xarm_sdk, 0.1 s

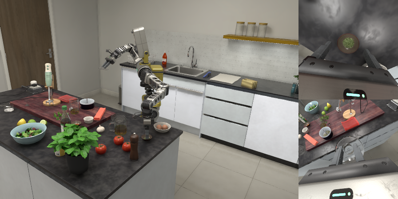R 422 -122 300, 65 44 -62, 56 -83 0, 31. L 88 753 52, -2 0 -100, -12 -99 1, 100. Base. Camera 258 2146 831, -12 -93 -36, -99 11 3
right.set_servo_cartesian([421.7, -122.2, 299.5, -179.9, -51.4, 34.2])
right.set_gripper_position(240)
left.set_servo_cartesian([88.3, 752.7, 52.5, 179.7, 1.3, -6.8])
left.set_gripper_position(773)
base.move(0.0, 0.0, 0.0)

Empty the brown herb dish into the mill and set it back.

right.set_servo_cartesian([421.8, -122.0, 299.5, -179.9, -51.4, 34.2])
right.set_gripper_position(163)
left.set_servo_cartesian([89.3, 753.6, 49.5, 180.0, 1.4, -6.7])
